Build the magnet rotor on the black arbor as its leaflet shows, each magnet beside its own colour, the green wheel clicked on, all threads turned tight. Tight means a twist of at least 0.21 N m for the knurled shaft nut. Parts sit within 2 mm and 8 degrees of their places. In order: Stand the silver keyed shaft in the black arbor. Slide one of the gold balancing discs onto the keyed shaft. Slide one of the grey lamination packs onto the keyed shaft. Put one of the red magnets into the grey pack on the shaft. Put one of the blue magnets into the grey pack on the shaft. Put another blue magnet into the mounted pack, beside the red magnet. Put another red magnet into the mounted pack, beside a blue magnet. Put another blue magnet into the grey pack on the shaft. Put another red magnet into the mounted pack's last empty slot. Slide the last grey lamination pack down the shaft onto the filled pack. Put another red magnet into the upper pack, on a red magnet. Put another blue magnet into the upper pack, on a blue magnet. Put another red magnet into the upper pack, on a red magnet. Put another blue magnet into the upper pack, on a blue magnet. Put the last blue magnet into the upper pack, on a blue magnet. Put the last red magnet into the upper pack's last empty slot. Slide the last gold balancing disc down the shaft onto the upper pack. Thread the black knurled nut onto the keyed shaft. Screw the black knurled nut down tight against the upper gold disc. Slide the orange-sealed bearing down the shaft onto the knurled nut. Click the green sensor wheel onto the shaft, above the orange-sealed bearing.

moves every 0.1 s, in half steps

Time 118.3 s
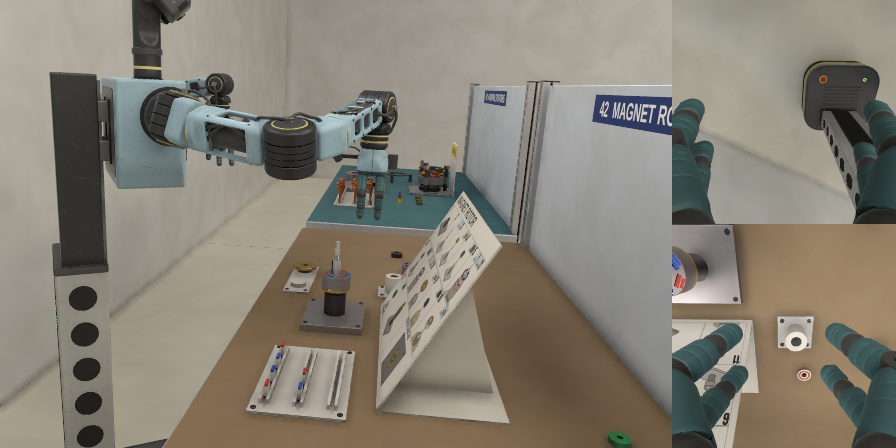C513 R523564566499600499502501600059t519462631i519538631m481538631r481462631e482526501 L415558696500600500544500410112t519566631i519434631m481434631r481566631e340518705

R575500608501424498500e557500619
R582500603502424497500
R586500596502424497500
R583500590502424497500
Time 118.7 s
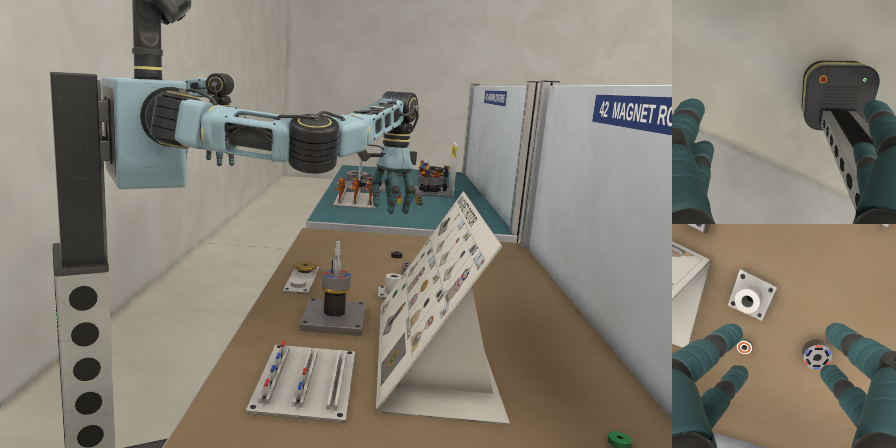C513 R537565583498600499459500591059t519462631i519538631m481538631r481462631e491526522 L415558696500600500544500410112t519566631i519434631m481434631r481566631e340518705

R573500578502424497500
R559500563502424497500
R541498541503436495500
R522498522502460497500
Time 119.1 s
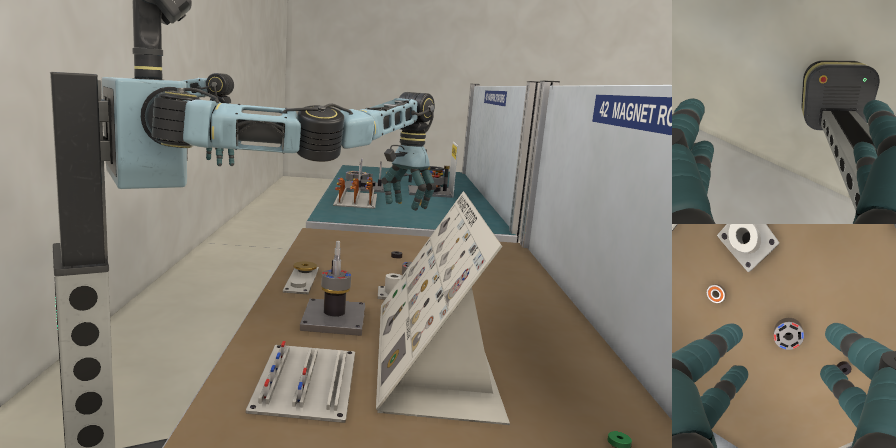C513 R547565594499600500426499567059t519462631i519538631m481538631r481462631e493523540 L415559696500600500544500410112t519566631i519434631m481434631r481566631e340518704

R509500505500482496500
R504500497
hold
hold
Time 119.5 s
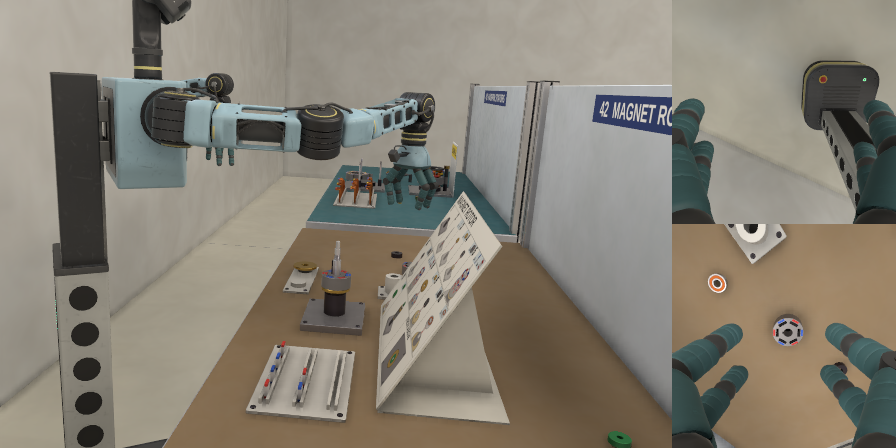C513 R548565595500600500423500563059t519462631i519538631m481538631r481462631e493522542 L415558696500600500544500410112t519566631i519434631m481434631r481566631e340518704

B501501500
B508506499
B520514498
B530521496
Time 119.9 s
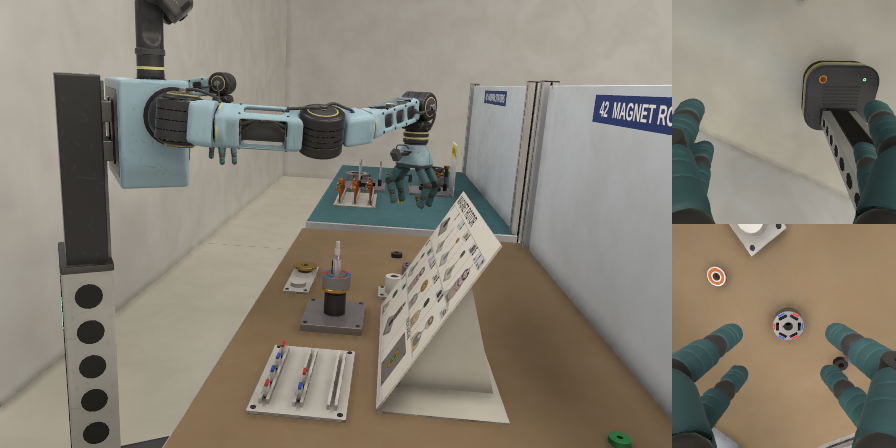C513 R550564598501600500423500564059t519462631i519538631m481538631r481462631e495522546 L418558700500600501543501410112t519566631i519434631m481434631r481566631e343518709

B533523496
B528519497
B515510498
hold
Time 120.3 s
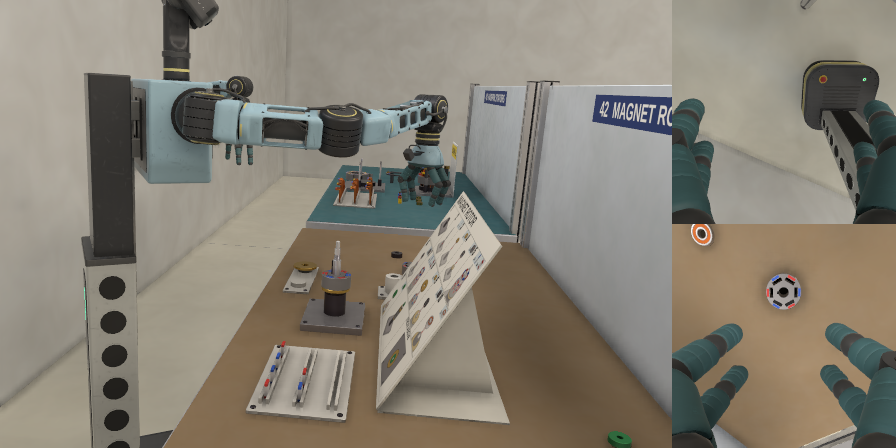C513 R558565610500600499423501564059t519462631i519538631m481538631r481462631e501522556 L426560714500600499542500409112t519566631i519434631m481434631r481566631e350518721

hold
hold
hold
hold
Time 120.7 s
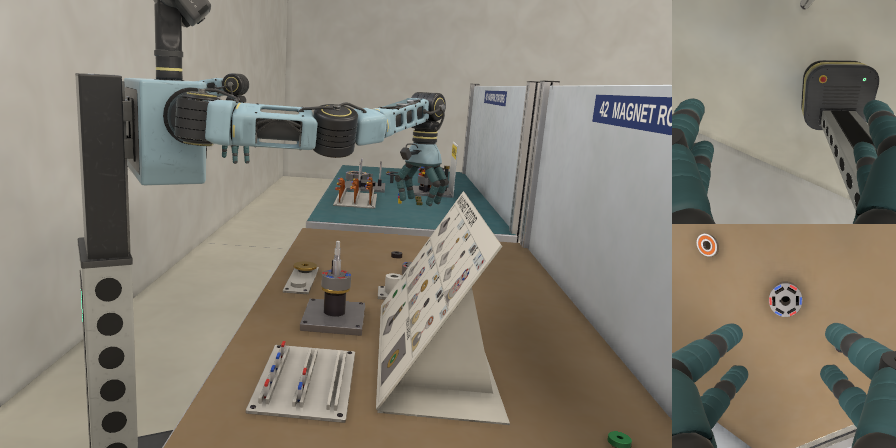C513 R556565607500600500424500564059t519462631i519538631m481538631r481462631e501522556 L425558711500600500542500409112t519566631i519434631m481434631r481566631e350518720

hold
hold
hold
hold
